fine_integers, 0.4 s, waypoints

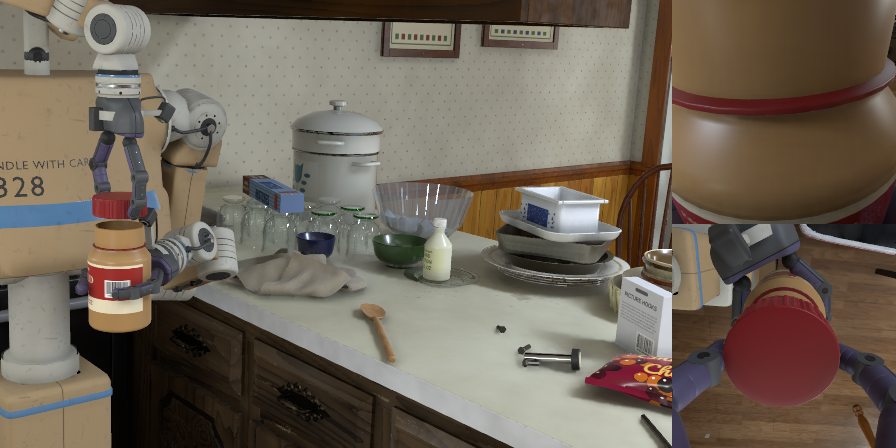R 300 -1 285, 0 0 -100, 100 4 0, 64, tips 0 -42 145, 0 39 146. L 320 -35 170, 50 -87 -7, -87 -50 -1, 39, tips 0 33 142, 0 -23 142. Camera 1432 -561 527, -75 63 -21, 64 77 4
29994,-93,28496,-21748,-22669,-16,6447,0,-4227,14546,0,3880,14616,31998,-3451,17010,16396,-9630,15469,3945,0,3282,14238,0,-2323,14208

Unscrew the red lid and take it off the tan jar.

29988,-79,28805,-21754,-22670,7,4961,0,3,13107,0,-2198,11419,33841,2643,16319,17671,-8413,16491,2493,0,-195,12902,0,1784,12505
